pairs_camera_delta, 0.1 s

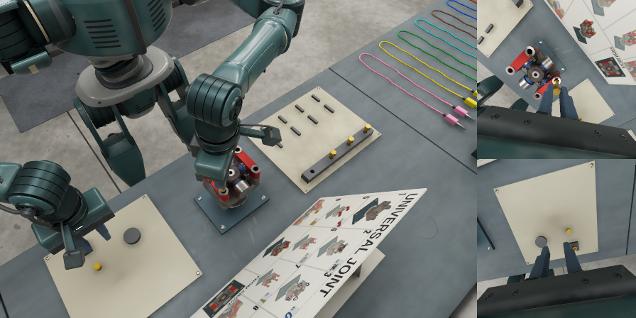R -276 156 613, -1 56 83, -78 52 -35, 27. L -31 36 605, 1 55 83, -25 81 -53, 14. Base. Camera 716, 1 -55 -83

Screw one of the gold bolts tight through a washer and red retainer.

R: position x=+0 y=+0 z=+0 | L: position x=+0 y=+4 z=+5 grip=-5
